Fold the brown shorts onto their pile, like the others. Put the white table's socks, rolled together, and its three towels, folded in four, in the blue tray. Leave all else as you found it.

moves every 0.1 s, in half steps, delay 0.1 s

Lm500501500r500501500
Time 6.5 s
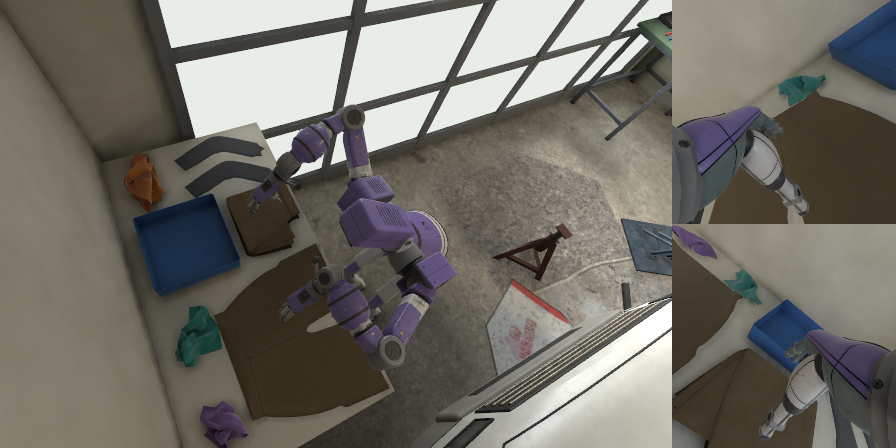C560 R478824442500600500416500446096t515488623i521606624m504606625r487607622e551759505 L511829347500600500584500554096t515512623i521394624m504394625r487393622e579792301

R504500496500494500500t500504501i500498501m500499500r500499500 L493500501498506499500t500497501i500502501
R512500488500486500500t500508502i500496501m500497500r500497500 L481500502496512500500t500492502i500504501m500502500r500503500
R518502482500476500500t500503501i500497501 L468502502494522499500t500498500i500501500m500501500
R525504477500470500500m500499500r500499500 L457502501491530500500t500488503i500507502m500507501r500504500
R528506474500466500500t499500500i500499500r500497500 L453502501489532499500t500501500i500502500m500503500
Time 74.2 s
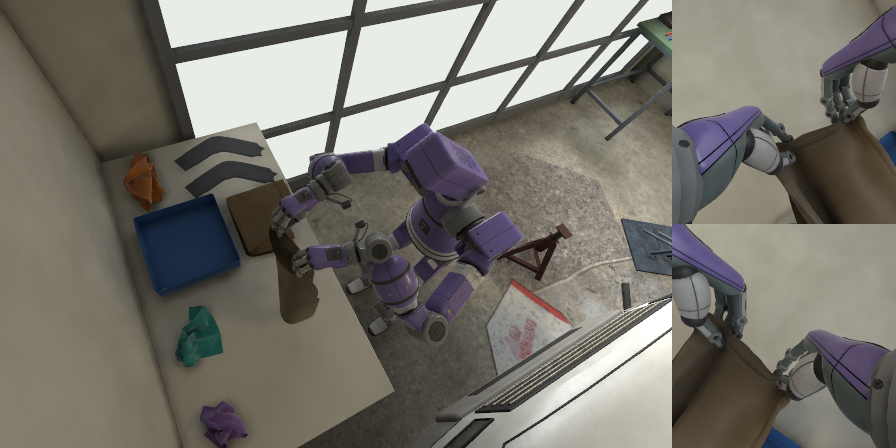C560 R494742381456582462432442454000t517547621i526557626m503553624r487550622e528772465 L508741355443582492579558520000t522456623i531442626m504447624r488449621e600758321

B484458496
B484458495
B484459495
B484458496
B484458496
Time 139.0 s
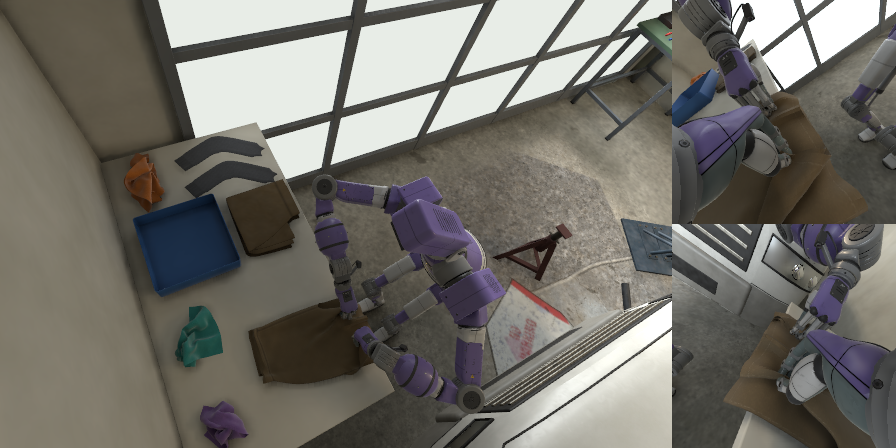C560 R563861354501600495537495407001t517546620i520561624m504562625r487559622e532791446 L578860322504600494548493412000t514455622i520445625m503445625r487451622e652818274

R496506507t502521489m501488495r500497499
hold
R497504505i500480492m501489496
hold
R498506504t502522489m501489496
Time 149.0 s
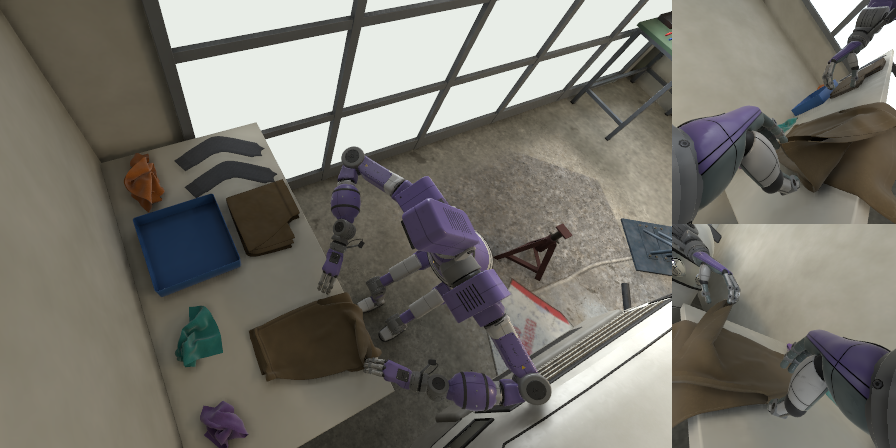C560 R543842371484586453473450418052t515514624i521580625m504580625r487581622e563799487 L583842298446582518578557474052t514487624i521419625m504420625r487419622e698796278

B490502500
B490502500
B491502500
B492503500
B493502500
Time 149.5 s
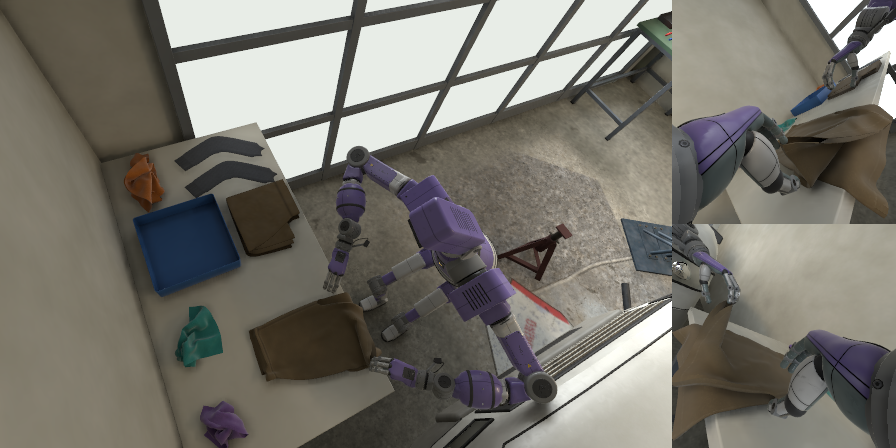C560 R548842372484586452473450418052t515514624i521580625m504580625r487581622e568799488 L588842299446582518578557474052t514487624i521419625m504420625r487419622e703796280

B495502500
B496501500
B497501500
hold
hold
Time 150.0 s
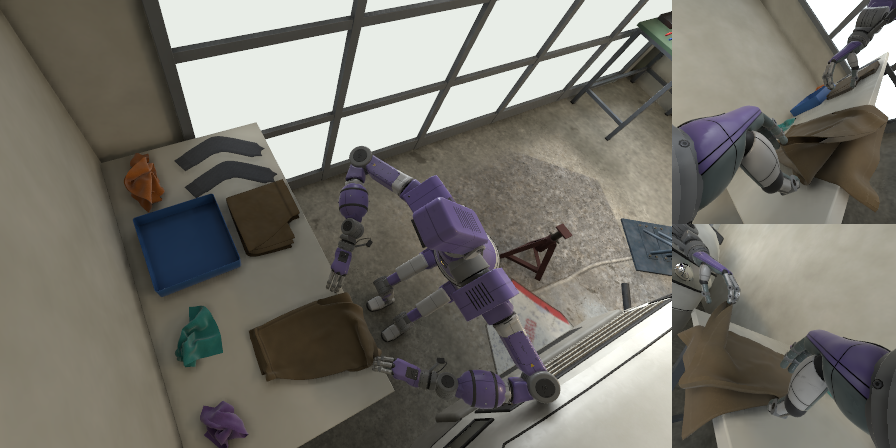C560 R550842372484586452473450418052t515514624i521580625m504580625r487581622e571799488 L591842299446582518578557474052t514487624i521419625m504420625r487419622e706796280

hold
hold
hold
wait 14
R498500499 L498500499
R496500498 L496500498 B499500500
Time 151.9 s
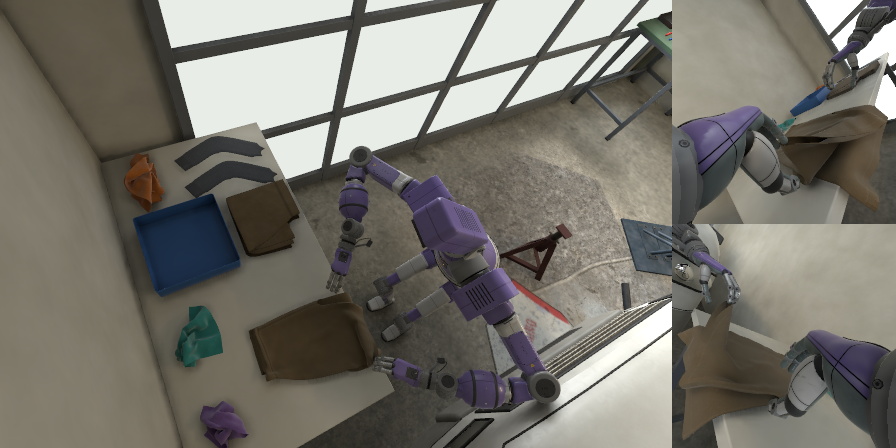C560 R550842372484586453473450418052t515514624i521580625m504580625r487581622e571799488 L591842299446582518578557474052t514487624i521419625m504420625r487419622e706796280

R495500497 L495500497 B497500500
R496500496 L496500496 B496500500
R494498495 L494500495 B495499500
R490500493 L489500495 B494499500
R487500494 L487500494 B493499500
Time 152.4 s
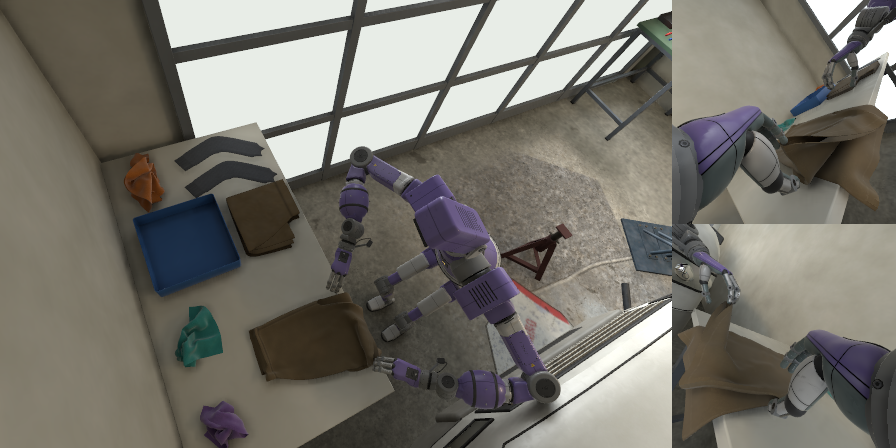C560 R550842372484586453473450418052t515514624i521580625m504580625r487581622e571799488 L591842299446582518578557474052t514487624i521419625m504420625r487419622e705796280

R487500494 L488498492 B493500500
R487500491 L487500491 B492500500
R485500490 L483500489 B491499500
R483500489 L483500489 B490499500
R480500490 L483498489 B489499500
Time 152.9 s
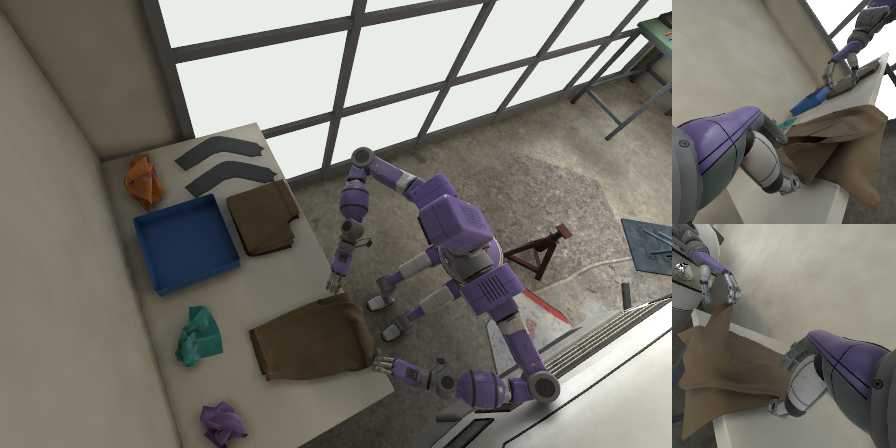C560 R550842372484587453473450418052t515514624i521580625m504580625r487581622e573800488 L590842299446582518578557474052t514487624i521419625m504420625r487419622e705796280

R481500488 L481500488 B489499500
R480500486 L480500486 B489499500
R478498487 L478500487 B488499500
R478500487 L478500487 B487499499
R478500487 L478500487 B486499499
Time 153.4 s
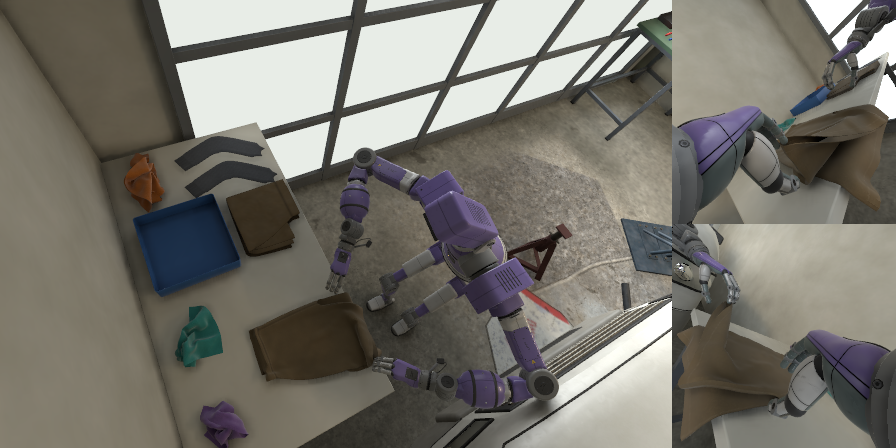C560 R550842372484587453473450418052t515514624i521580625m504580625r487581622e575800487 L590842299446582518578557474052t514487624i521419625m504420625r487419622e706798281

R476500486 L476500486 B486499500
R476498486 L476500486 B486499500
R476500486 L477498484 B486499500
R476500486 L478500485e479510497 B487499500
R477500484 L476500486 B487499500
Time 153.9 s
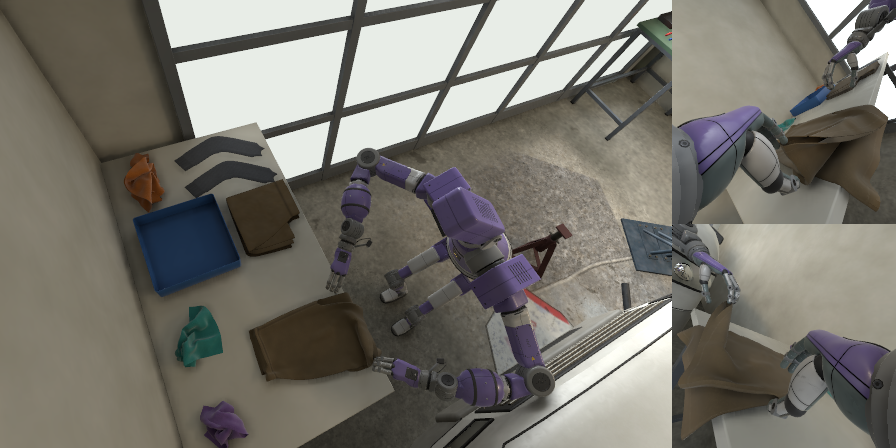C560 R550842372484587453473450418052t515514624i521580625m504580625r487581622e578799487 L591842299446582518578557473052t514487624i521419625m504420625r487419622e707803285

R474500485 L474500485 B486499500
R476500486 L476500486 B486499500
R478498487 L479498488 B486499500
R478498485 L478500485 B487499500
R478500487 L478500485 B487499500
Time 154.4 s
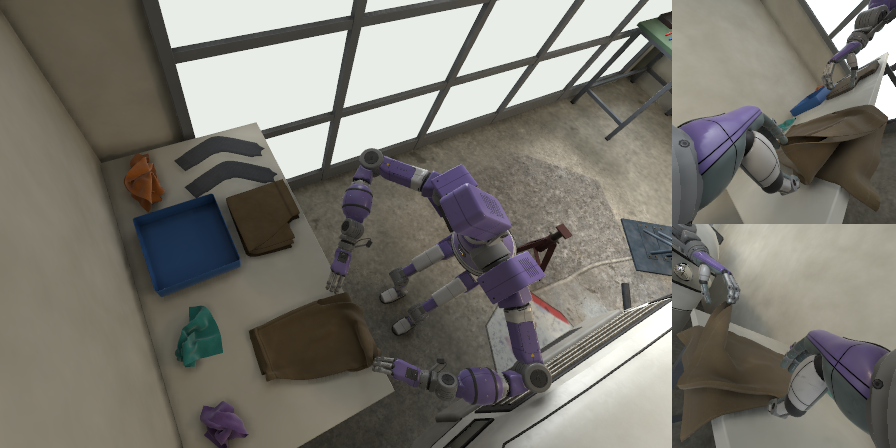C560 R550842372484587452473450418052t515514624i521580625m504580625r487581622e580798485 L590842299446582518578557473052t514487624i521419625m504420625r487419622e707807288

R478500487 L479500488 B488499500
R479500488 L480500490 B489499499
R481498488 L482500487 B489499500
R483502489 L481500488 B490499500
R483500489 L483500489 B490499500
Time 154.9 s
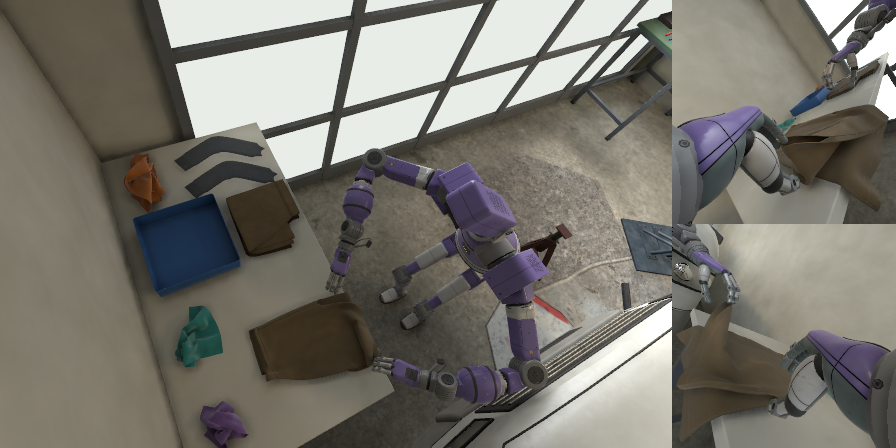C560 R550842372484587453473450418052t515514624i521580625m504580625r487581622e583796484 L590843298446582518578557473052t514487624i521419625m504420625r487419622e707810291

R484500492 L485500490 B491499500
R485498490 L487500491 B492499500
R488500492 L488498492 B493499500
R487500494 L487500494 B494500500
R491500496 L490500493 B494500500
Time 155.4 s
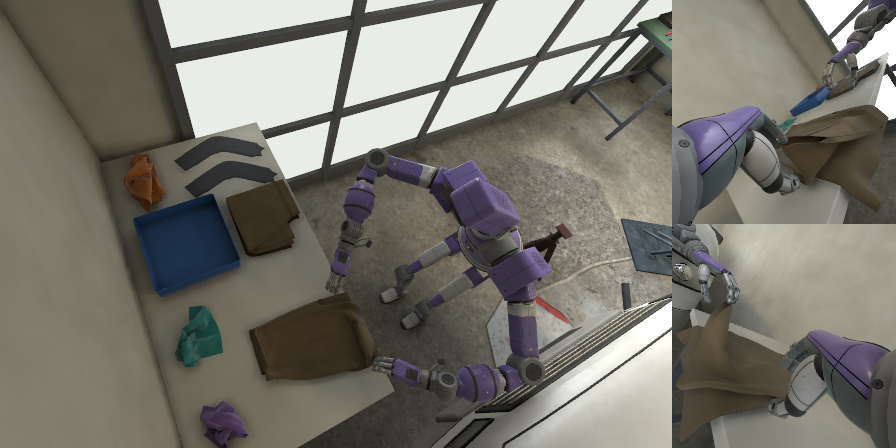C560 R550842372484587453473450418052t515514624i521580625m504580625r487581622e585793483 L590842299446582518578557473052t514487624i521419625m504420625r487419622e706813294

R494500495 L494500495 B496500500
R496500496 L495500497 B497500500
B498500500
R496502500
hold
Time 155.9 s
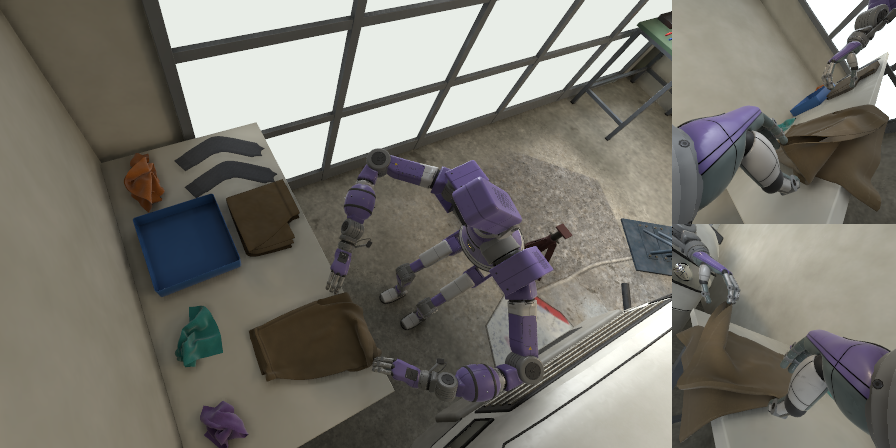C560 R550842371484587453473450418052t515514624i521580625m504580625r487581622e586793482 L590842299446582518578557473052t514487624i521419625m504420625r487419622e706813295

hold
hold
hold
hold
R514502503497502501500 L506502505501498503500
R526502511495504502500 L513506513502494505500
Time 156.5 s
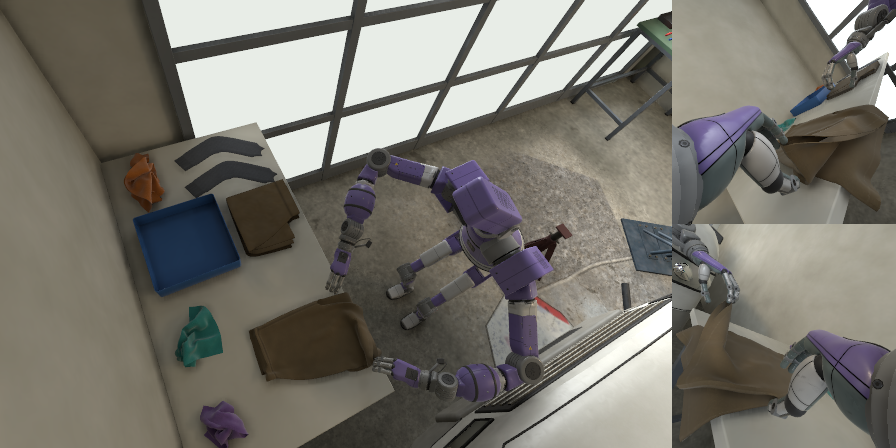C560 R550842372484586453473450418052t515514624i521580625m504580625r487581622e586792482 L590842299446582518578557473052t514487624i521419625m504420625r487419622e706813295

R536504518492508503500 L522512520502492505500
R542502519491512505500 L525516521503490508500
R547508519488512505500 L527520522502488510500
R546508516488512505500 L526522524502488510500
R547510514488512505500 L525524526504488511500
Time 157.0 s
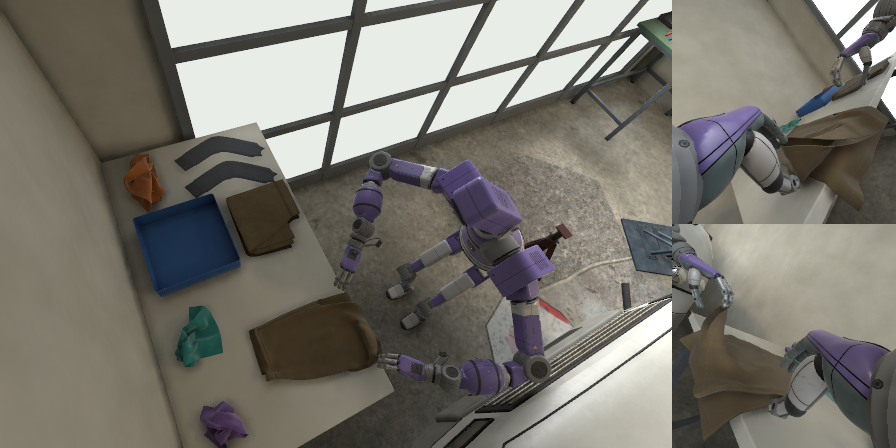C560 R560843376477582447468442425052t515514624i521580625m504580625r487581622e597813492 L596846304439578514575563481052t514487624i521419625m504420625r487419622e717814297

R548510511487514505500 L525528526504488511500
R549514509486516506500 L526534524504486511500
R549518509488516507500 L524536523501482512500
R547526505489516508500 L521540521501482512500
R546530502489518508500 L518542518501482512500
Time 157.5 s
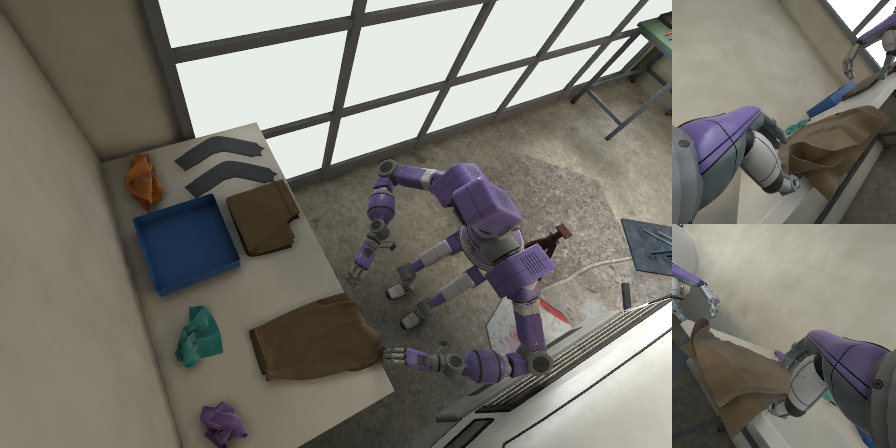C560 R572846379465574443462433437052t515514624i521580625m504580625r487581622e613832495 L602854310430571507570571493052t515487624i521419625m504420625r487419622e726827308

R540534500489518508500 L516544517501484512500
R538534499489516508500 L518542518501484512500
R536538495489516508500e598564473 L519538520499482511500
R533540492489518508500t500498500i500501500m500501500r500501500 L522532524499482511500t500501500i500499500m500499500r500499500
R530540488491518509500 L524528528499484511500
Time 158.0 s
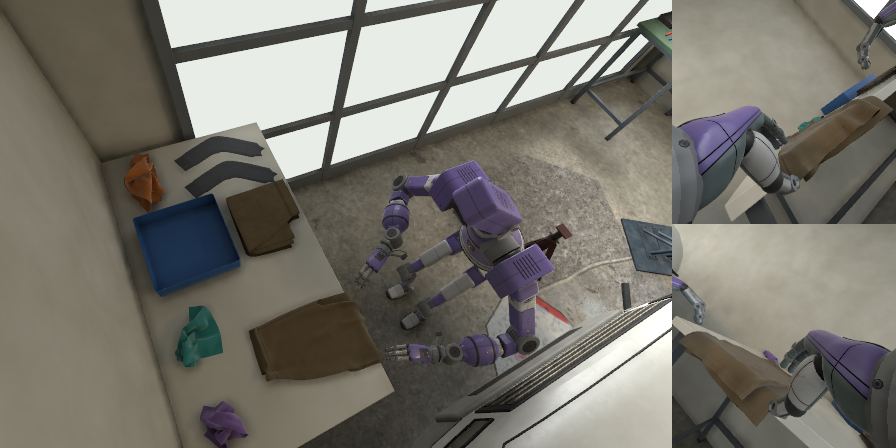C560 R581854378453567442458425448052t515514624i521580625m504580625r487581622e633846491 L606863313423564497564577502052t515487624i521419625m504420625r487419622e731843327

R531540486492516507500t500498500i500502500m500502500r500502500 L527522531500486509500t501502500i500498500m500498500r500498500
R527540486492514507500 L525516535499486506500e512522593
R523542485494512508500t500499500 L526514537500488504500r500498500e512514588
R518534486496510507500i500501500e609512424 L522510529498490504500t500501500e508508575
R512524490498506504500e574502441 L515504519499494502500e502504555
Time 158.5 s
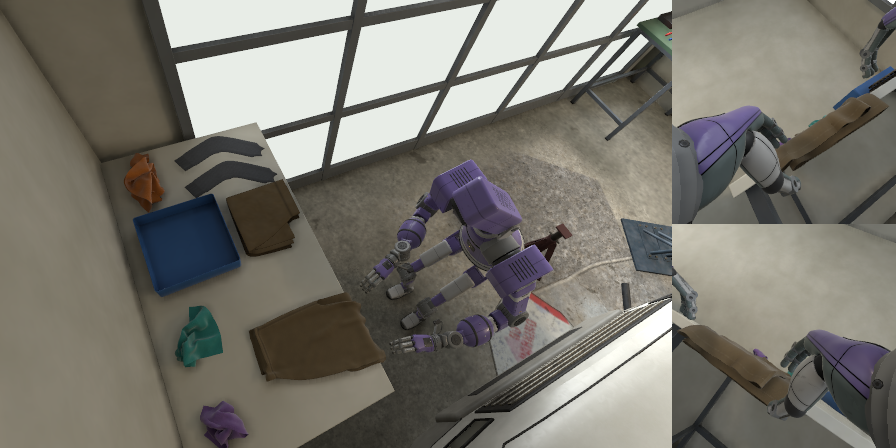C560 R587864375441559444457419460056t515511624i521582625m504582625r487583622e665858475 L613868321420558487558581510056t515489624i521418625m504418625r487417622e734853355

R504512496e538500468 L506502510500496500500e501502525
Re512500488 Le500500509
hold
hold
hold
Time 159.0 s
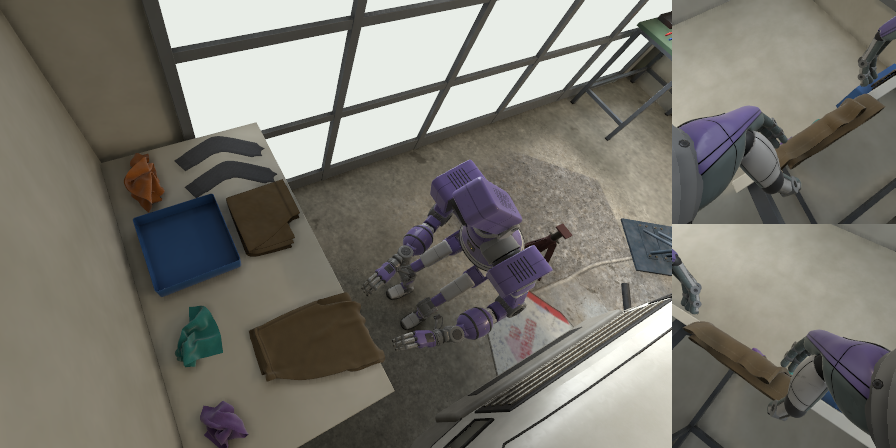C560 R589867374439557446457418462056t515511624i521583625m504583625r487583622e675858467 L615869324420558484557582511056t515489624i521417625m504418625r487416622e734853362

hold
hold
hold
hold
hold
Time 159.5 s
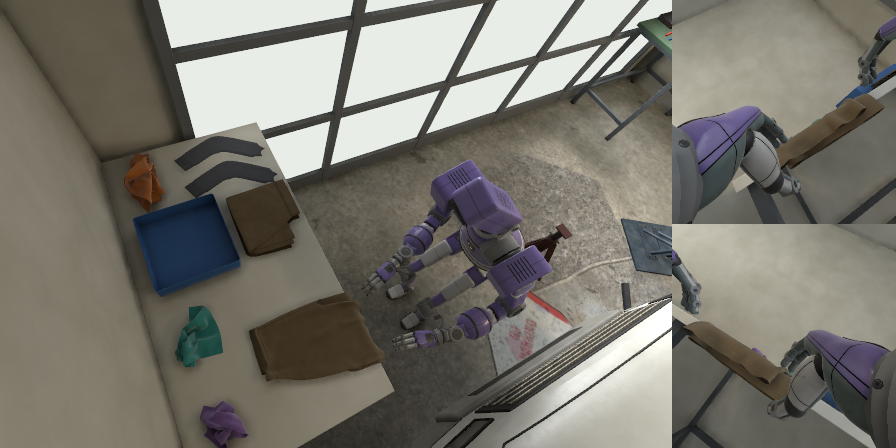C560 R589867374439557446457418462056t515511624i521583625m504583625r487583622e675858468 L615869324420558484557582511056t515489624i521417625m504418625r487416622e734853362

hold
R503506495499504502500t500497500i500503500m500503500r500503500e478502514 L498498499499502506500t500503500i500497500m500497500r500497500
R505504489493504510500i500502500e453504528 L497498501497502514500t500502500r500498500
R505498485487504518500t500493500i500506500m500507500r500507500e431504531 L495498502497502521500t500506500i500493500m500493500r500494500
R504498482483504521500t500498500i500502500m500502500r500502500 L493498501497502525500t500502500i500498500m500498500r500498500
R503500481483506521500t500494500i500506500m500506500r500506500 L490498497496502527500t500507500i500494500m500494500r500494500
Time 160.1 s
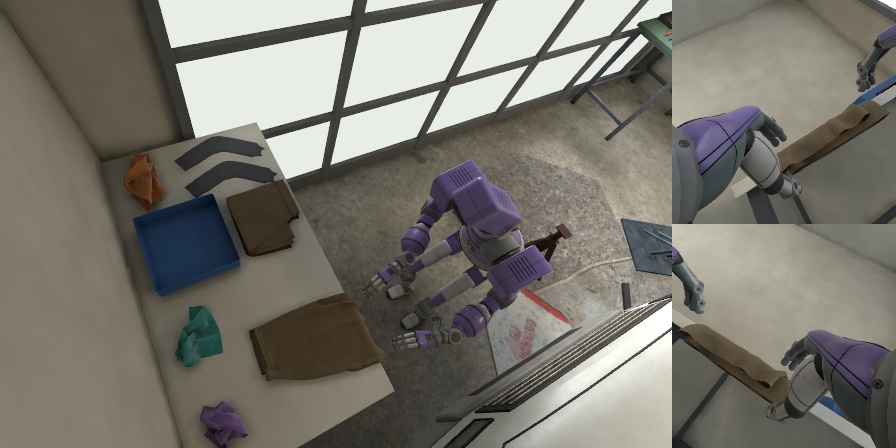C560 R589867372432548444463412468066t515506624i521587625m504588625r487588622e667858472 L614868324414548484547588509066t515493624i521412626m504412625r487412622e728856371

R499502479483506521500t500498500i500502500m500502500r500502500 L488500496496502527500t500503500i500498500m500498500r500498500e451512518
R496502480483506521500t500493500i500507500m500507500r500507500 L487500496496504527500t500507500i500493500m500493500r500493500e460510496
R492502480483506521500t500497500i500502500m500502500r500502500 L484500492496504527500t500502500i500498500m500498500r500498500e463510484
R490504479483506521500t500493500i500507500m500507500r500507500 L482500491496502527500t500507500i500494500m500493500r500493500e461510479
R487504480485506522500t500497500i500503500m500503500r500503500 L479500492497502525500t500503500i500498500m500497500r500497500e461508474
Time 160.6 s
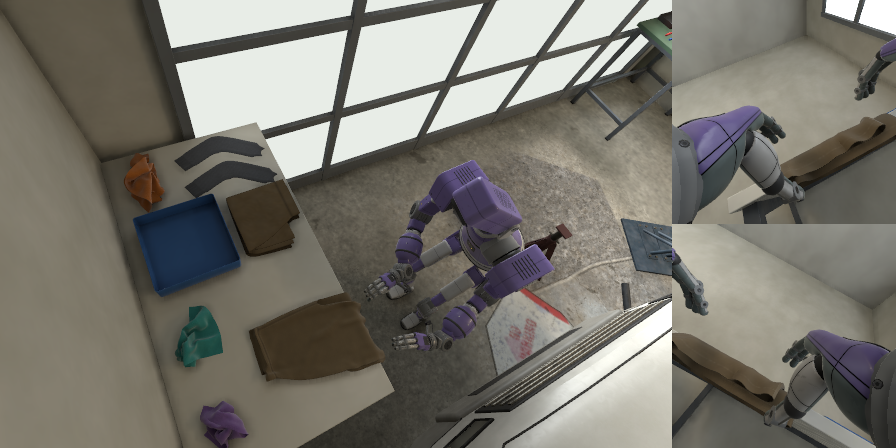C560 R588866367422525443480403485079t515500624i521593626m504594625r487594622e653860468 L610867323404525485524597504078t515500624i521406626m504407625r487406622e716859375

R484502483486506520500t500493500i500507500m500507500r501507500e461502456 L476500490496502522500t500507500i500493500m500493500r500493500e457508474
R479502483488504514500t501491499i500507499m500509500r501509500e457498461 L472502489497502521500t500509499i500493499m500490500r500491500e452506474
R471502481494502508500i500507499m500508500 L468502484i500493499e454506475
R463500480 L464500482
R461498481500500500500 L461498481i500497499
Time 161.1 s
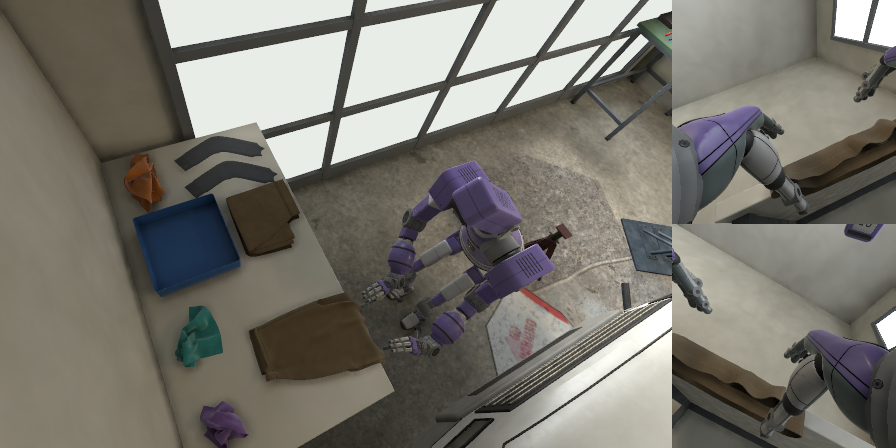C560 R583866362418509444493400495096t515489623i521604625m504605625r488606622e643860458 L603866320401508486508600501096t515511623i521396625m503394625r487394622e704861369

R459498480 L458498481
R459500480 L459500480500500500500
R461500483 L462500481
R470500488 L471500486
R479500492 L482500491
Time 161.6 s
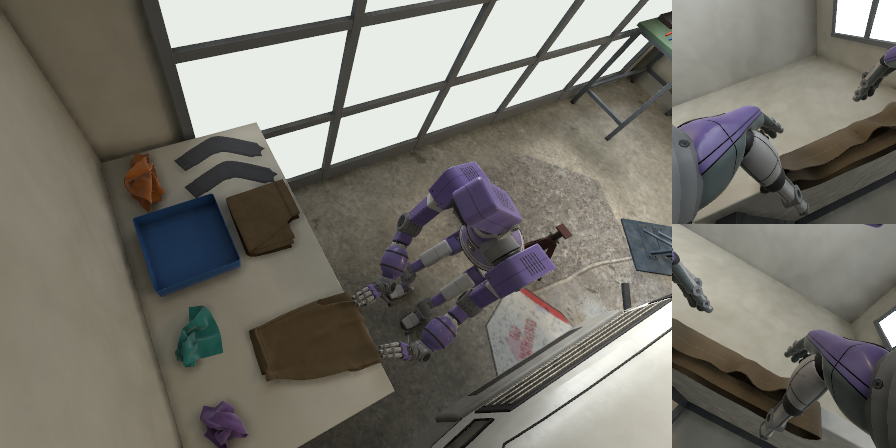C560 R572866357418509444493400495096t516488623i521606624m504606625r488606622e635858450 L592866314401508486508600501096t515512623i521394624m503394625r487394622e693861363

L492500494
R496500498
hold
hold
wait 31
R502506501498502504500t500502501i500498501m500498500r500498500 L502506501500500504500t500499501i500501501m501501500r500501500
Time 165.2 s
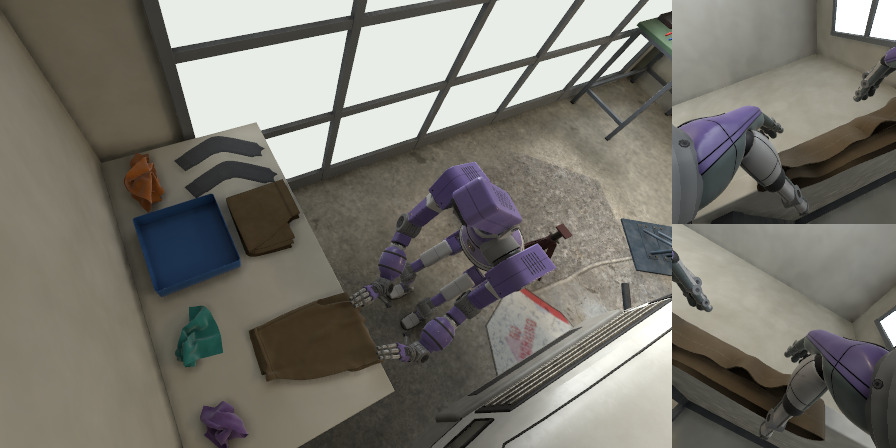C560 R570866356418509444493400495096t516488623i521606624m504606625r488606622e635858449 L591866314401508486508600501096t515512623i521394624m503394625r487394622e692861362

R502512501494502508500t499503501i500497501m500497500r500497500 L502514501498500508500t500497501i500503501m501503500r500502500
R503518499491500513500m500497500 L502520501497500514500t500491502m500501500r500505500
R502522501490500515500t500502501i500496501m500498500e477486455 L502520501497500519500t500483503i500506502m500504500r500505500
R500520500488500514500t500504501i500497501r500494500 L502520501498500517500t500498500i500504501m500505500r500502500
R498514499491500513500t500514503i500491502m500496500r500493500 L500516500497500514500t500497500i500505501m500502500r500504500
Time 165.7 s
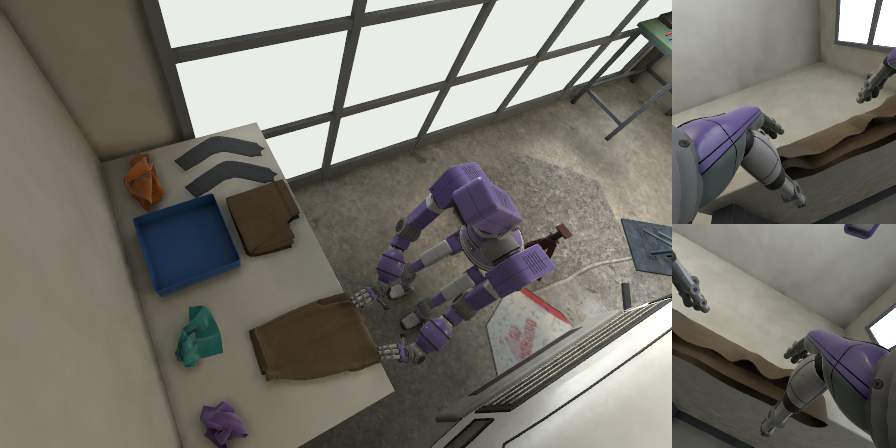C560 R571869356417499444501400501096t515491624i521602625m504603625r488603622e632856442 L592869314401498486498600500090t515502625i521398625m504396625r487399622e686860359

R499510497493500510500t500505500i500496500m500495500r500498500 L498512499497500510500t500486501i500510501m500504500
R496508498496500507500i500498499m500495500r499497500 L496508498498500508500t500499499i500497498m500505500
R496508498496500504500t500496498i500500499m500495500 L496508496499500506500r500503500e467488481
R495506497496500504500t500501499i500497499m500495500r500497499 L495506497499500506500t500505498i500493497m500505500r500504500e463486480
R496506498497502505500t500504500i500496500m500496500r500496500e496476440 L494506499499502506500i500501498m500505500r500504500e465484476
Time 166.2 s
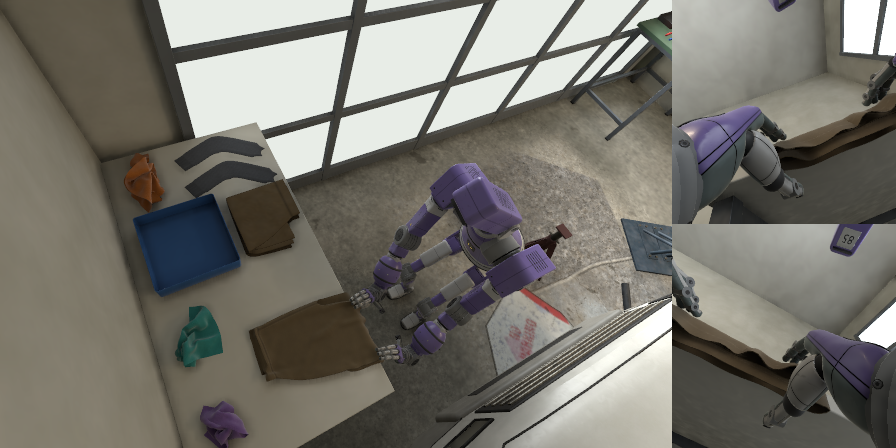C560 R570872356418488444510401507083t515497625i521595626m504596625r487596622e630852429 L592872314402488485489599498077t515498625i521407628m504404625r487403622e678857354

R496502498498502504500t500506501i500498500m500498500r500494500 L496504498499502506500t500496500i500504498m500505500r500504500
R500500500499500502500t500518501i500491501m500494500r500493500 L496500498499500506500t500494501i500499500m500501500r500503500
R500496500499500502500t500503500i500495500m500495500r500497500 L498496499t500484500i500502501m500504500r500504500
R499496502499500502500t500499499m500495500r500497500 L500492500t500499500i500502500m500502500r500501500
R497488496496500503500t500498499i500498499m500495500r500495500 L500488500t500499500i500506499m500505500r500504500
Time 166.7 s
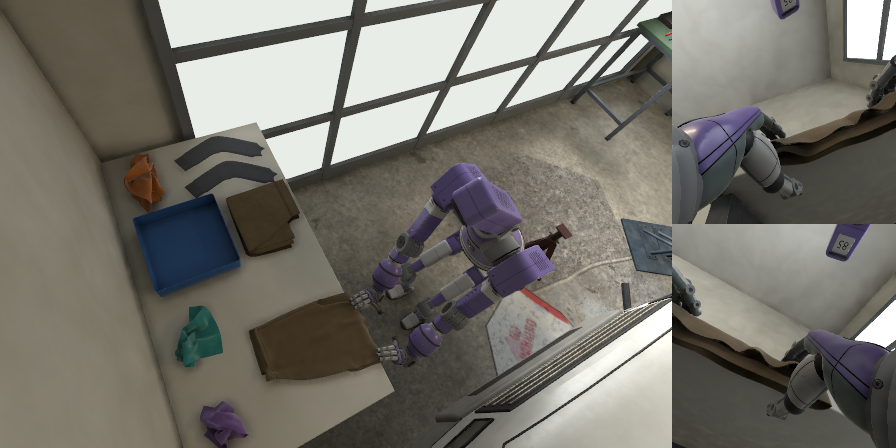C560 R570872356418484445513401509062t515511625i521586626m504589625r487589622e629848421 L591872313403483486483599497068t515491625i521407626m504409625r487409622e671853348

R496486498i500497500 L500486500t500502500i500507499m500505500r500504500
R498482499t500504500i500495500m500495500r500495500 L500484500t500497500i500509500m500505500r500504500
R501486503t500504500 L500484500i500505500m500505500r500505500
R504486502t500504500i500496500m500496500r500496500 L501486503t500497500m500501500r500507500
R505492503504500497500t500504500e493514546 L505490503502500496500t501485498i500508499m500505499r500507500e529512519
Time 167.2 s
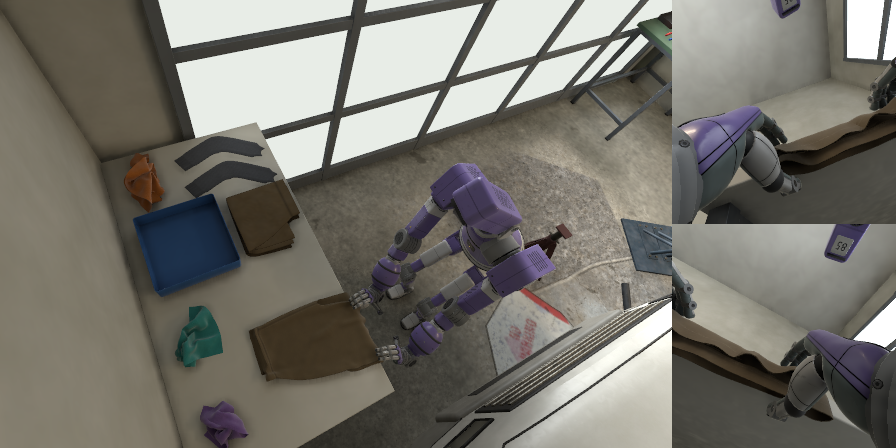C560 R569868356418483445514402510057t515510625i521582625m504582625r487582622e628850427 L591868313402483486484599497056t515488625i521418626m504417625r487415622e675856353

R511492505505500494500t500507500i500496500m500498500r500494500e496516563 L513492506502500492500t500497500i500504500m500504500r500503500e544518524
R518494509506500492500t501518498i500489499m500494499r500494500 L518494509501500489500t500494500i500505500m500504500r500506500e549516527
R522496511506500492500t500501500i500499500m500499500r500499500 L520494510502500492500t500492499i500506500m500505500r500506500e544512524
R516496508r500502500 L516498508501500494500t500493499i500504500m500503500r500504500e535508515
R511498505502500496500m500502500 L513500506t500502500i500499500m500501500r500498500e525506508
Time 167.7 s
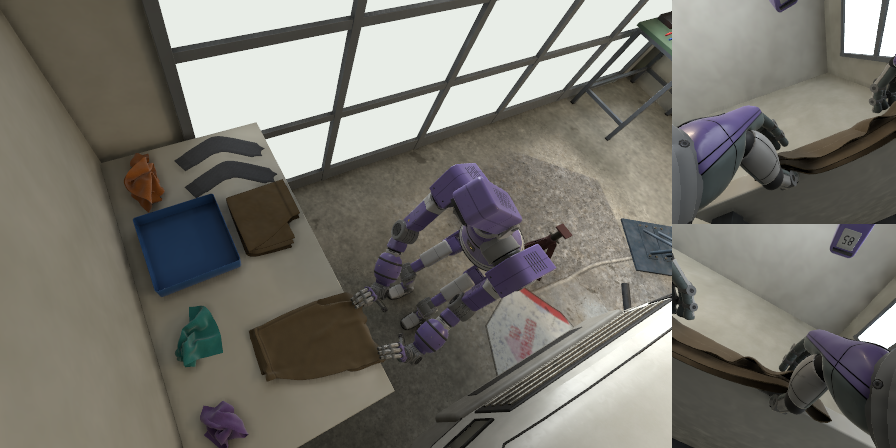C560 R573867357417490445509401506039t516520624i521573625m504576625r487575622e629854440 L594867315402490486490599498039t515479624i521426625m504423625r487425622e684859359

Lt499508501i500495500m500498500r500496500e512502504
L502500501t500508501
L500500500500500500500
L500500500t500502500
hold
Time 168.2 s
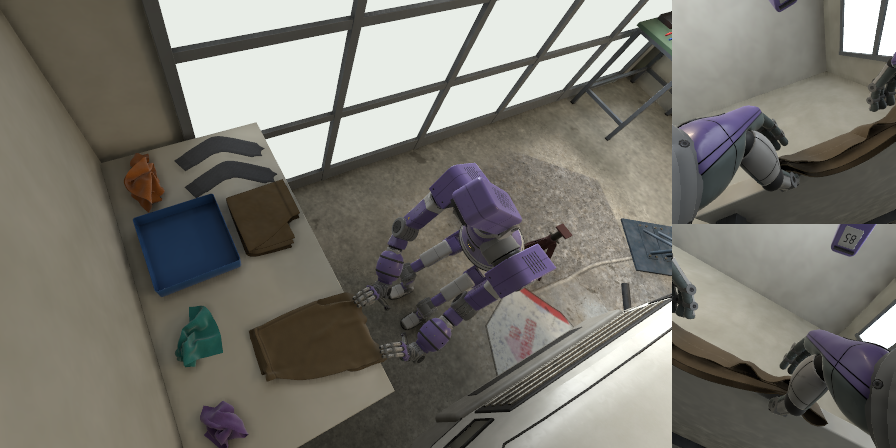C560 R574867358417491445507400505047t515515625i521578625m504578625r487578622e629855443 L595867316401491486491600498046t515484625i521423625m504422625r487422622e688860360

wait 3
R502498501t500503500i500499500r500497500 L500498500501500498500t500497500i500501500r500504500
R502498501502498496500t500509499i500495500m500498500r500495500 L502498501502500496500t500491499i500504500m500502500r500505500
R504498502504498496500t500504500i500496500m500496500r500497500 L502498501501500494500t500496500m500504500r500503500
R503496504504500496500t500509499i500495500m500497500r500496500 L502496501501500494500t501490498i500506499r500503500
R503496504504500496500t500500501i500498500 L504494502501500494500t500500501i500502500m500501500
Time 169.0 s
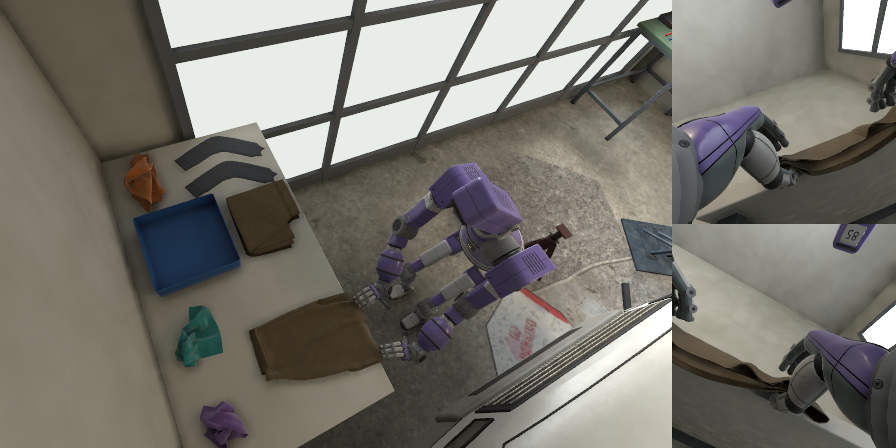C560 R575866358417495444505400503036t515522624i521573625m504575625r487573622e629856446 L595866316401495486495600499035t515477624i521428625m504426625r487427622e690860362

R502496501503500495500t500503500i500495500m500496500r500496500 L504496502501500494500t500498500i500504500m500505500r500504500
R504496502503500495500r500497500 L502496501501500494500
R504496502504498496500t500505500i500495500m500496500r500496500 L502496501501500494500t500496500i500504500m500505500r500505500
R502498501504498496500m500496500r500497500 L503496499501500494500i500504500m500505500
R502498501504500496500t500504500i500495500m500496500r500495500 L503498499501500494500t500494499m500501500r500504500
